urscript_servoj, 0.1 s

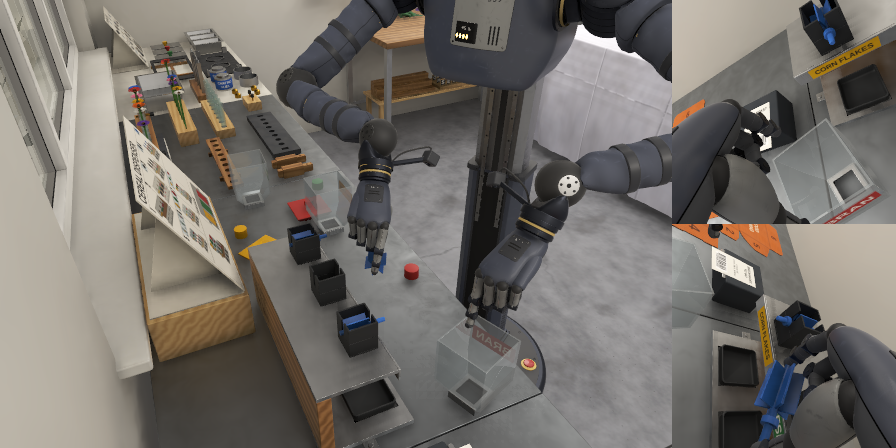R joints 50 25 -80 103 17 -61 51, 516 17 223, 16 2 -99, 84 52 14, 52, tips 15 0 125, 15 91 126, 6 45 62, -10 42 56, -22 42 51. L joints 45 60 -70 109 36 -50 47, 514 247 220, 0 0 -100, -97 24 0, 65, tips 15 7 124, 15 -102 125, 6 -43 74, -10 -40 66, -21 -39 60. Torso joints 890. Base. Camera 1151 461 819, -63 -54 -56, -62 78 -5
servoj([0.8718, 0.4409, -1.3979, 1.7961, 0.2901, -1.0599, 0.8980]) # right
rq_move(116) # right
set_thumb([0.015, 0.000, 0.125]) # right
set_index([0.015, 0.091, 0.126]) # right
set_middle([0.006, 0.045, 0.062]) # right
set_ring([-0.010, 0.042, 0.056]) # right
set_little([-0.022, 0.042, 0.051]) # right
servoj([0.7854, 1.0464, -1.2292, 1.9103, 0.6314, -0.8667, 0.8128]) # left
rq_move(83) # left
set_thumb([0.015, 0.007, 0.124]) # left
set_index([0.015, -0.102, 0.125]) # left
set_middle([0.006, -0.043, 0.074]) # left
set_ring([-0.010, -0.040, 0.066]) # left
set_little([-0.021, -0.039, 0.060]) # left
set_torso([0.890])
set_base([0.000, 0.000, 0.0000])

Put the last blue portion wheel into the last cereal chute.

servoj([0.8730, 0.3904, -1.3175, 1.8208, 0.2655, -1.2897, 1.0590]) # right
rq_move(157) # right
set_thumb([0.015, 0.015, 0.125]) # right
set_index([0.015, 0.076, 0.126]) # right
set_ring([-0.011, 0.043, 0.056]) # right
set_little([-0.021, 0.041, 0.051]) # right
servoj([0.7877, 1.0469, -1.2287, 1.9132, 0.6336, -0.8705, 0.8127]) # left
rq_move(82) # left
set_torso([0.888])
set_base([0.000, 0.000, 0.0004])
